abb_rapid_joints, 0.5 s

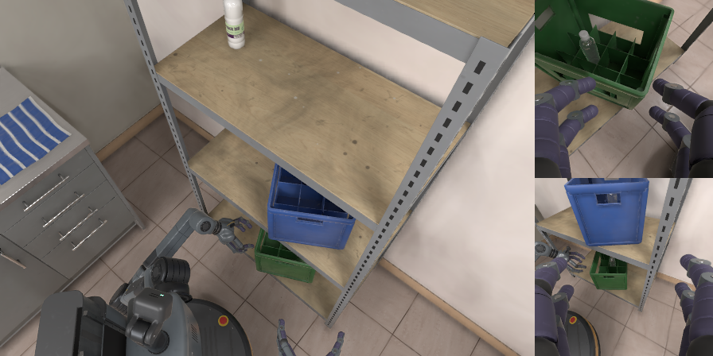R joints 54 39 -10 116 -83 87 -99, 495 -48 905, 30 84 -46, 94 -34 -1, 151, tips 22 -87 176, 22 87 176, -22 87 176, -22 -87 176. L joints -44 -3 61 136 -114 75 -133, 340 475 447, 66 -3 -75, -3 -100 2, 77, tips 22 48 176, 22 -48 176, -22 -48 176, -22 49 176. Torso joints 186. Camera 364 -232 2132, 6 51 -86, 99 -14 -2
T_ROB_R: MoveAbsJ [53.8,39.4,-10.5,116.4,-82.6,87.5,-99.4], vmax, fine, tool0;
T_ROB_R: g_MoveTo 151.3;
T_ROB_R: Set_thumb [22.1,-87.4,176.0];
T_ROB_R: Set_index [22.1,87.2,176.1];
T_ROB_R: Set_middle [-22.1,87.2,176.1];
T_ROB_R: Set_ring [-22.1,-87.2,176.1];
T_ROB_L: MoveAbsJ [-44.2,-3.0,60.6,136.2,-114.0,74.9,-132.8], vmax, fine, tool0;
T_ROB_L: g_MoveTo 77.2;
T_ROB_L: Set_thumb [22.3,48.3,175.9];
T_ROB_L: Set_index [22.1,-48.1,175.9];
T_ROB_L: Set_middle [-22.1,-47.9,175.7];
T_ROB_L: Set_ring [-22.1,48.6,176.2];
Set_torso [185.9];

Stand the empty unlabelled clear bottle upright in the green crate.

T_ROB_L: MoveAbsJ [-47.3,-2.0,64.5,136.4,-109.7,79.2,-134.6], vmax, fine, tool0;
T_ROB_L: g_MoveTo 77.5;
T_ROB_L: Set_thumb [22.3,48.3,176.5];
T_ROB_L: Set_index [22.1,-48.4,175.9];
T_ROB_L: Set_middle [-22.1,-48.3,175.8];
T_ROB_L: Set_ring [-22.1,48.9,176.2];
